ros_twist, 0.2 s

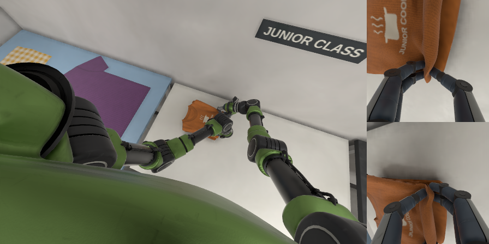R 623 -36 60, 9 30 -95, 3 -95 -30, 3, tips 0 -9 142, 12 11 145, -12 11 145. L 468 -38 62, 12 30 -95, 4 -95 -30, 4, tips 0 10 142, 12 -12 145, -12 -11 145. Base. Camera 88 23 971, 38 15 -91, 38 -93 0

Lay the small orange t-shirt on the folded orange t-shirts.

right_twist: {linear: {x: 0.001, y: -0.005, z: 0.005}, angular: {x: 0.00, y: 0.00, z: 0.00}}
right_gripper: {position: 0.021}
right_thumb: {thumb_x: 0.000, thumb_y: -0.068, thumb_z: 0.017}
right_index: {index_x: 0.000, index_y: 0.049, index_z: 0.016}
right_middle: {middle_x: 0.000, middle_y: 0.048, middle_z: 0.013}
left_twist: {linear: {x: 0.000, y: -0.003, z: 0.004}, angular: {x: 0.00, y: 0.00, z: 0.00}}
left_gripper: {position: 0.022}
left_thumb: {thumb_x: 0.000, thumb_y: 0.062, thumb_z: 0.021}
left_index: {index_x: 0.000, index_y: -0.054, index_z: 0.012}
left_middle: {middle_x: 0.000, middle_y: -0.050, middle_z: 0.016}
cmd_vel: {linear: {x: 0.000, y: 0.000}, angular: {z: 0.00}}
